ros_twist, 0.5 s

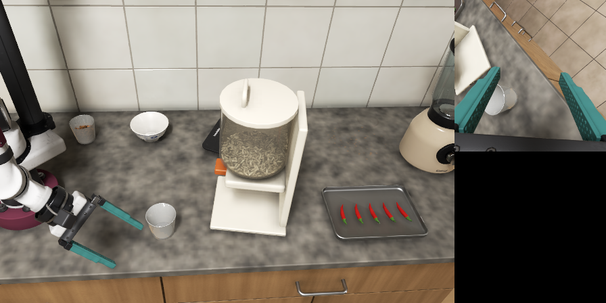R 367 45 137, 51 45 -73, 1 -86 -52, 80. Camera 799 -169 808, -46 57 -68, 76 65 3

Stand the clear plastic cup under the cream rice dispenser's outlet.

twist: {linear: {x: -0.067, y: 0.067, z: -0.094}, angular: {x: 0.05, y: -1.00, z: 1.48}}
gripper: {position: 0.080}
